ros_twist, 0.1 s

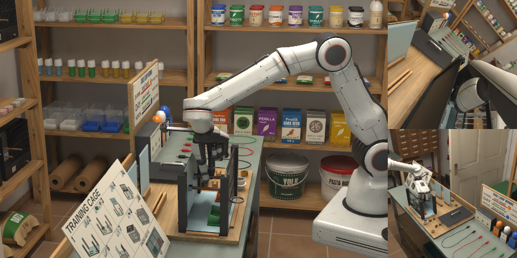R 544 193 136, -9 -3 -99, 36 -93 0, 4, tips 21 52 176, 34 77 178, 8 78 177, -14 61 79, -31 60 72. Base. Camera -323 1701 889, 49 -81 -32, -86 -52 -1

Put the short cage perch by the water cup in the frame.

twist: {linear: {x: -0.005, y: 0.000, z: 0.001}, angular: {x: 0.00, y: 0.00, z: 0.00}}
gripper: {position: 0.006}
thumb: {thumb_x: 0.000, thumb_y: 0.000, thumb_z: 0.000}
index: {index_x: 0.000, index_y: 0.013, index_z: 0.000}
middle: {middle_x: 0.004, middle_y: 0.012, middle_z: 0.001}
ring: {ring_x: 0.000, ring_y: 0.000, ring_z: 0.000}
little: {little_x: 0.000, little_y: 0.000, little_z: 0.000}
cmd_vel: {linear: {x: 0.000, y: 0.000}, angular: {z: 0.00}}
